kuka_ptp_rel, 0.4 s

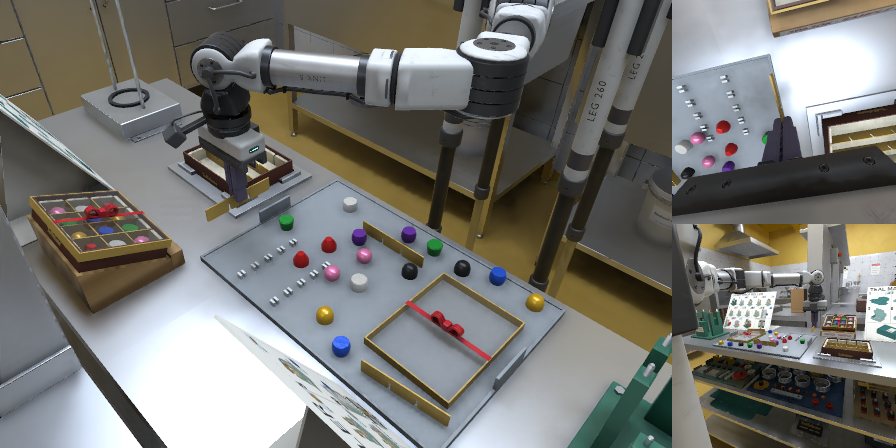R joints -25 94 91 87 86 90 121, 780 -185 91, 0 0 -100, -5 -100 0, 1. Torso joints 608. Camera 1209 397 604, -59 -50 -63, -66 75 1

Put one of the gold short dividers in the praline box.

PTP_REL {A1 6.86, A2 0.96, A3 -0.04, A4 4.05, A5 0.23, A6 -0.56, A7 -10.60}
GRIP(0.2)
